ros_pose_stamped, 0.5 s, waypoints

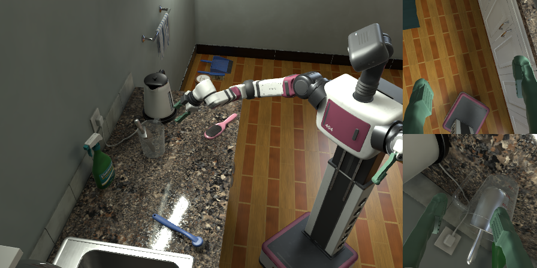R 459 -581 189, 37 -50 -78, 45 83 -32, 56. L 295 295 450, 53 20 -83, 67 -70 26, 100. Camera 1074 493 1243, -41 -59 -69, -82 58 -1
right_pose: {position: {x: 0.4587, y: -0.5814, z: 0.1888}, orientation: {x: 0.183, y: 0.926, z: -0.223, w: 0.244}}
right_gripper: {position: 0.0563}
left_pose: {position: {x: 0.2953, y: 0.2951, z: 0.4504}, orientation: {x: 0.874, y: 0.387, z: 0.294, w: 0.016}}
left_gripper: {position: 0.1000}

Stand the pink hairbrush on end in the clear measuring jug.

right_pose: {position: {x: 0.3240, y: -0.5744, z: 0.1293}, orientation: {x: 0.025, y: 0.990, z: -0.139, w: 0.009}}
left_pose: {position: {x: 0.2958, y: 0.2958, z: 0.4502}, orientation: {x: 0.873, y: 0.388, z: 0.295, w: 0.016}}
